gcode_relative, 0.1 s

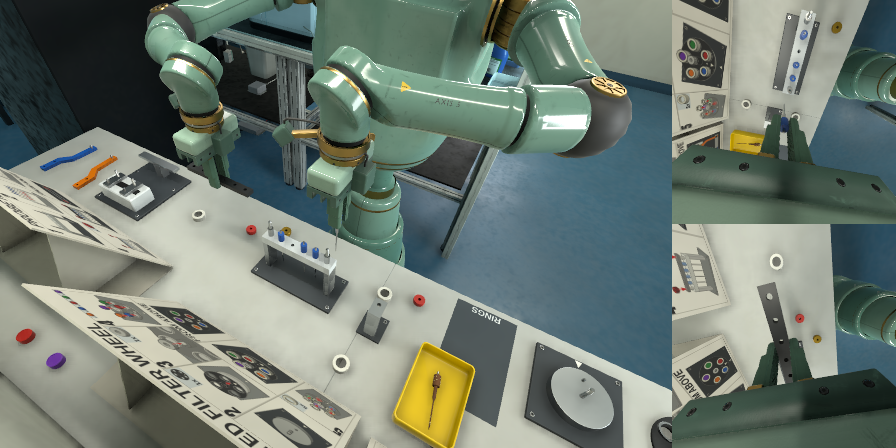R 448 -169 193, -1 0 -100, -100 -1 1, 17. L 461 107 249, 0 0 -100, -100 -1 0, 11. Base. Camera 809 280 642, -61 -31 -73, -50 87 5

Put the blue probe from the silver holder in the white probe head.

T1 G91 G1 X0.0 Y0.0 Z0.0 A0.0 B0.0 C0.0 S0.0
T2 G91 G1 X-1.8 Y-21.2 Z0.0 A0.0 B0.0 C0.0 S0.1
